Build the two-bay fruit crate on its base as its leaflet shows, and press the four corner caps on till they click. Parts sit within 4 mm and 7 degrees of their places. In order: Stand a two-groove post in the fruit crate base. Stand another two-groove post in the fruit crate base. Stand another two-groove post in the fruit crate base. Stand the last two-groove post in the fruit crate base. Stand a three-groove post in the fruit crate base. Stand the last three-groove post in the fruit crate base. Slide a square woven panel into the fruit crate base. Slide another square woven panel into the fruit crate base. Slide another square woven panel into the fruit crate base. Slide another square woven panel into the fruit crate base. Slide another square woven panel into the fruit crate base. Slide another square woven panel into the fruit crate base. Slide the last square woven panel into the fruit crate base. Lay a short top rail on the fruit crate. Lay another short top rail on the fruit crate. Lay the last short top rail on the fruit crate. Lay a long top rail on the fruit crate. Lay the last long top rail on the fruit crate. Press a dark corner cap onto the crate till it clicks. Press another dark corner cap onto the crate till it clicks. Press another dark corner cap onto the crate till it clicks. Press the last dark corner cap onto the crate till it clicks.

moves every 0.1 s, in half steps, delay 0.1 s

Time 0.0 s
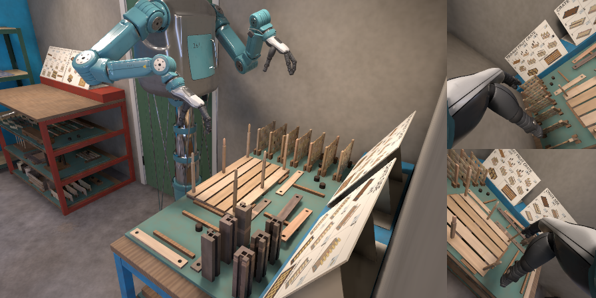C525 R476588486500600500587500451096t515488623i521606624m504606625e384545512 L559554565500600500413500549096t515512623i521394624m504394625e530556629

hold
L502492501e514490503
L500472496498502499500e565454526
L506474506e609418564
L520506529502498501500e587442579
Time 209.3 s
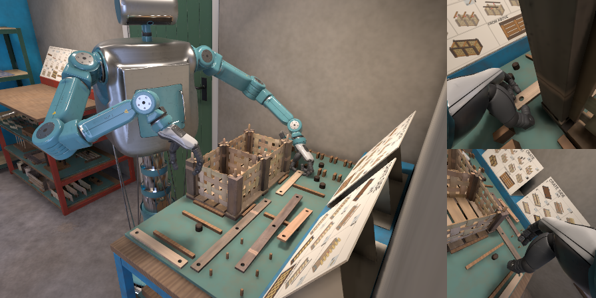C525 R473605442500600501595500470050t515514625i521579626m504579626e383583441 L587661531473593474432500573020t517478606i517430608m506456574e538582603

Li501505500
Lt499501499i500501499
Lt500497498i501504497m500500498
Lt500492497i501508496m500500497
Lt501494499i501505498m500500497
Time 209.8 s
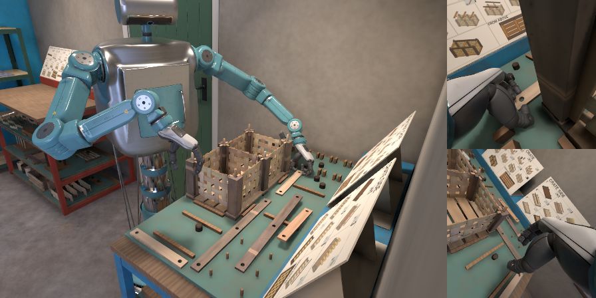C525 R473605442500600501595500470050t515514625i521579626m504579626e383583441 L587661530473593474432500573016t517476606i517433607m506456574e538582603

Lt500498499i500503499m500500497
L502492501504500497500m500500497
L503482504507500495500t500499499m500500497
L504472505509502491500m500500497
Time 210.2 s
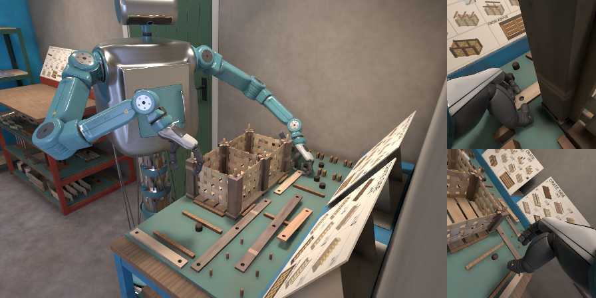C525 R473605442500600501595500470050t515514625i521579626m504579626e383583441 L587661531473593475432500573015t517475606i517433607m506456569e539581603

L508468507513502489500
L510466510516502488500t500497499i501505499m500500497
L516464513515502490500t500496499i501506499m500500497
L524470522514504492500t500497499m500500497
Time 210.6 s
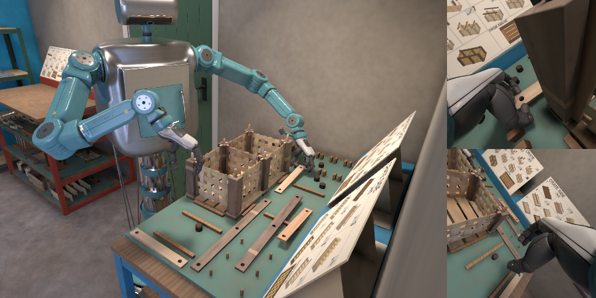C525 R473605442500600501595500470050t515514625i521579626m504579626e383583441 L589655532480597484432499574015t517475606i517433607m506456566e541573606

L533476532511504492500m500499498
L542482541508504493500
L547486548507506495500
L548490549
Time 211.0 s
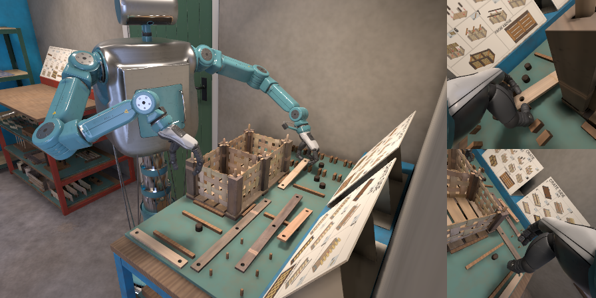C525 R473605442500600501595500470050t515514625i521579626m504579626e383583441 L595650539485599492434496575015t517474607i517433608m506455563e543569607

L545496547
L538500539t500495498i501507497
L528504529500496500500t500494498i501508497
L517506519t500493497i501509496
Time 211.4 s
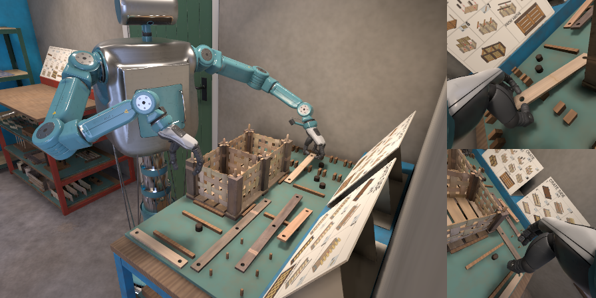C525 R473605442500600501595500470050t515514625i521579626m504579626e383583441 L605648548486599494436496576015t517474607i517434608m506455563e543571606

L509508512497498501500t500494498i501508497
L504508505496500503500t500497498i501505498
L502506501
L502504501
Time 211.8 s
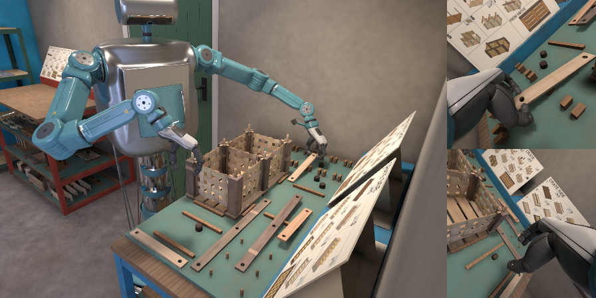C525 R473605442500600501595500470050t515514625i521579626m504579626e383583441 L607650551485599492434496575015t517474607i517434608m506455563e542573605

L500502500499498502500
L500500500
hold
hold
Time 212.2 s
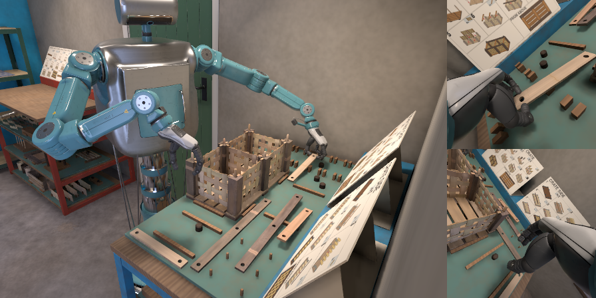C525 R473605442500600501595500470050t515514625i521579626m504579626e383583441 L607650551484598491434496575015t517474607i517433608m506455563e542573604

Lt500499499i500503499
Lt501500500i500501500
Lt500501500i500499500
Lt499502500i500498500
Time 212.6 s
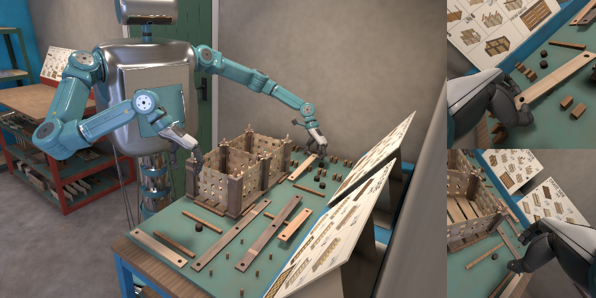C525 R473605442500600501595500470050t515514625i521579626m504579626e383583441 L607650551484598491434496575015t518475607i517433608m506455563e542573604

Lt499503500i500497500
Lt499504500i499496500m500500501
Lt500504500i500496500
Lt500501500m500501505
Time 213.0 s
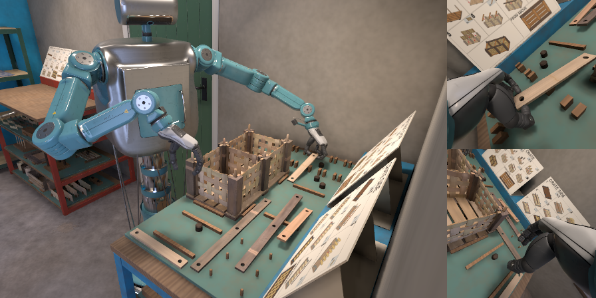C525 R473605442500600501595500470050t515514625i521579626m504579626e383583441 L607650551484598491434496575021t517478607i517429608m506455563e542573604

Lm500500506
Lm500500506
L500490500t499502500i499497500m500500505
L498472499m500501505e504474514
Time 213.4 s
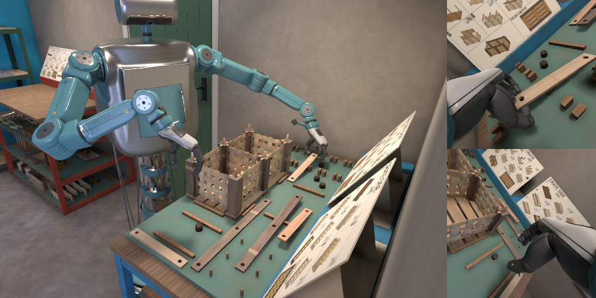C525 R473605442500600501595500470050t515514625i521579626m504579626e383583441 L607650551484598491434496575022t517479607i517428608m506455569e542573604

L491460488500498496500i499498499
L473458470501492489500
L457470454502488488500
L453484449500488487500
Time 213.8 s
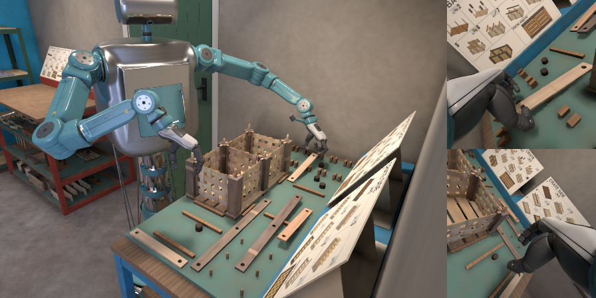C525 R473605442500600501595500470050t515514625i521579626m504579626e383583441 L604643547490599492431499572025t516481607i516425607m506456574e543566609

L462500457500490488500
L475514470499494493500
L488518484499496497500
hold
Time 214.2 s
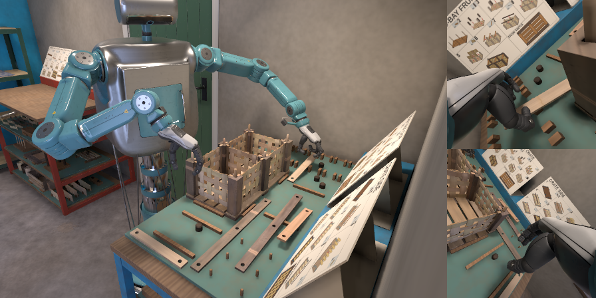C525 R473605442500600501595500470050t515514625i521579626m504579626e383583441 L597643539497600492427504568025t516481607i516425607m506456574e543562612

hold
L499500502
hold
L500500500
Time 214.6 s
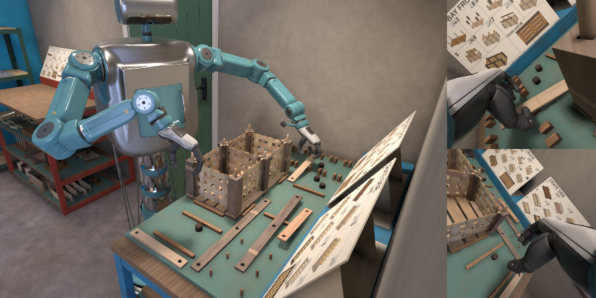C525 R473605442500600501595500470050t515514625i521579626m504579626e383583441 L597644539497600491427504568025t516481607i516425607m506456574e543563611

L500502500
L502512501504500502500
L502524501507500504500
L502532501507500504500
L502534501505500503500
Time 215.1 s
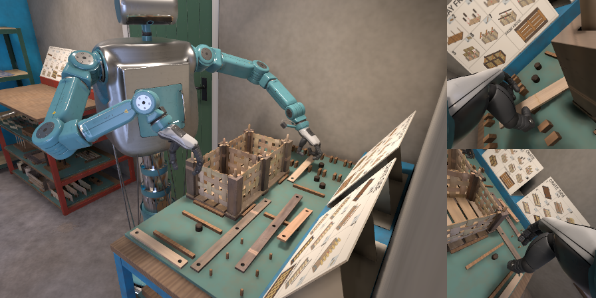C525 R473605442500600501595500470050t515514625i521579626m504579626e383583441 L597646539496600494427501568025t516481607i516425607m506456574e543565610

L500530500t500498499i500502499m500500499
L500526500t500499499i500501500m500500501
L500518500t500498500i500502500m500500499
L502510501t501500500i500500501m500500501
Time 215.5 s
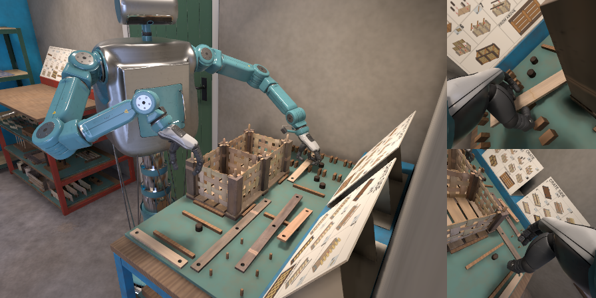C525 R473605442500600501595500470050t515514625i521579626m504579626e383583441 L597653540494600496427499568024t516480606i516426607m506456574e543569607

L502504501t500501500
L500502500t500501500
hold
Lt501496500i501505500
hold
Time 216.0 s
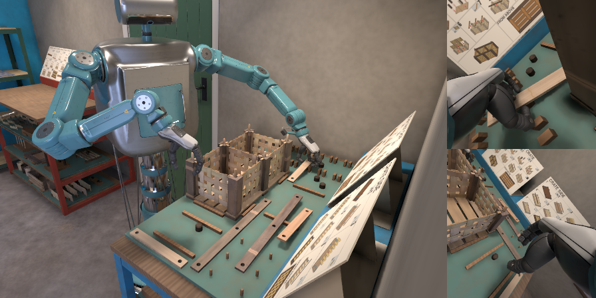C525 R473605442500600501595500470050t515514625i521579626m504579626e383583441 L597654540495600496427499568024t516480606i516426608m506457575e542570607

Li500505500
Lt500497500i500505500
Li500505500
Lt500498500i500503500
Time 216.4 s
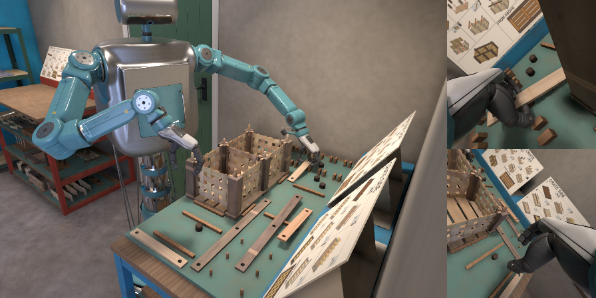C525 R473605442500600501595500470050t515514625i521579626m504579626e383583441 L597654540495600496427499568017t517476606i517432608m506457575e542570607

Lt500498499i501504498m500500499
Lt501493497i502508495m500500497
Lt501489496i502512494
Lm500500497
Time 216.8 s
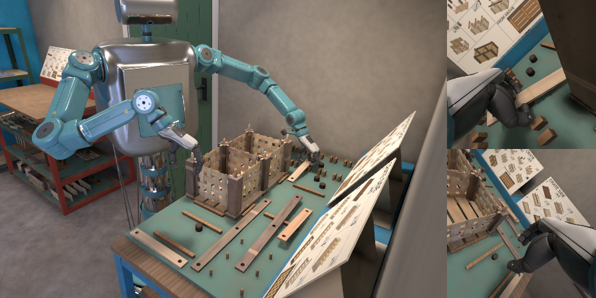C525 R473605442500600501595500470050t515514625i521579626m504579626e383583441 L597654540495600496427499568014t517475606i518434607m506456573e542570607

L500490500t501488496i502513496m500500497
L500470500m500500497
L500444500m500500497
L500420500
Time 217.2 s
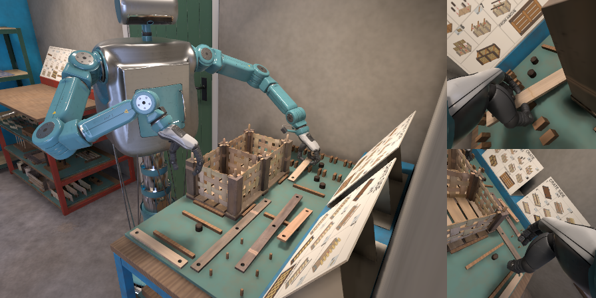C525 R473605442500600501595500470050t515514625i521579626m504579626e383583441 L597652540495600496427499568013t517474607i517435608m506456570e543568607

L500404500i502513494m500500497
L500394500
L498390499501504503500m500500497
L499390497501510503500
